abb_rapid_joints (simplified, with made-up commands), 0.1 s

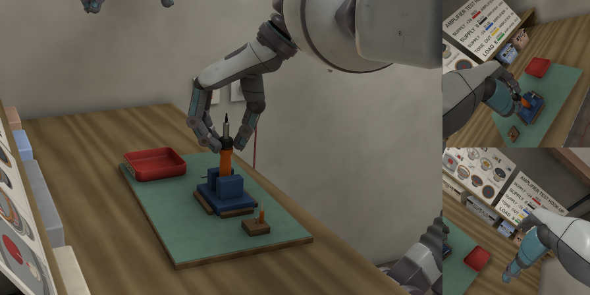R joints 55 135 -24 132 107 -31 29, 535 -449 315, 0 0 -100, 100 0 0, 119, tips 21 -14 152, 30 130 154, 6 130 155. L joints 127 14 -96 130 51 -79 83, 487 -202 125, 0 1 -100, -78 62 1, 18, tips 21 -39 152, 33 -79 153, 8 -76 154. Torso joints 292. Camera 963 510 451, -51 -78 -37, -84 54 2
T_ROB_R: MoveAbsJ [55.1,135.5,-23.7,131.7,106.7,-30.8,29.4], v10, fine, tool0;
T_ROB_R: g_MoveTo 119.0;
T_ROB_R: Set_thumb [21.3,-13.5,151.9];
T_ROB_R: Set_index [30.0,129.6,153.6];
T_ROB_R: Set_middle [5.7,130.2,154.5];
T_ROB_L: MoveAbsJ [127.2,14.3,-95.8,130.1,51.2,-78.8,82.7], v10, fine, tool0;
T_ROB_L: g_MoveTo 18.2;
T_ROB_L: Set_thumb [21.3,-39.0,152.4];
T_ROB_L: Set_index [33.3,-79.4,153.1];
T_ROB_L: Set_middle [8.2,-75.7,154.2];
Set_torso [292.3];

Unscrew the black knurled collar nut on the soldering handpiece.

T_ROB_R: MoveAbsJ [55.0,135.5,-23.7,131.6,106.6,-30.8,29.4], v10, fine, tool0;
T_ROB_L: MoveAbsJ [128.0,19.1,-96.7,128.2,57.7,-61.2,57.6], v200, fine, tool0;
T_ROB_L: g_MoveTo 30.7;
T_ROB_L: Set_thumb [21.8,-33.3,152.4];
T_ROB_L: Set_index [33.3,-84.1,154.1];
T_ROB_L: Set_middle [9.2,-85.7,154.2];
